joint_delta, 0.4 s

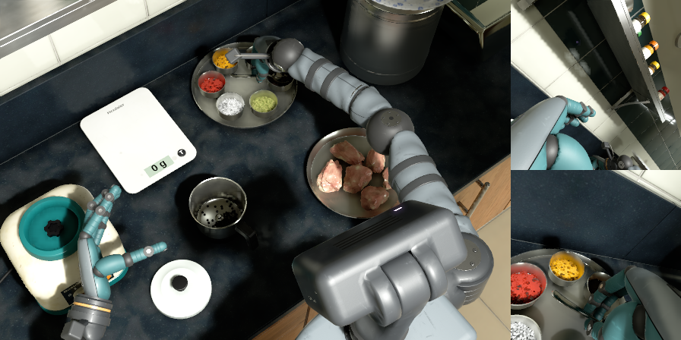R joints 84 24 -92 34 68 -51 51, 681 -270 882, 7 12 -99, 87 -49 0, 2, tips 14 38 124, 24 56 125, 6 56 125, -10 42 58, -22 41 52. L joints 8 21 24 118 103 -59 34, 424 161 1110, 8 -99 14, -97 -11 -23, 96, tips 15 12 123, 21 -106 124, 4 -106 125, -13 -107 122, -28 -104 102. Torso joints 695. Camera -75 298 2132, 39 -29 -87, -58 -81 1

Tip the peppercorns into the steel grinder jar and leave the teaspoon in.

R500500500500500500500498t501507498i500497499m499498499r500499500l500500500
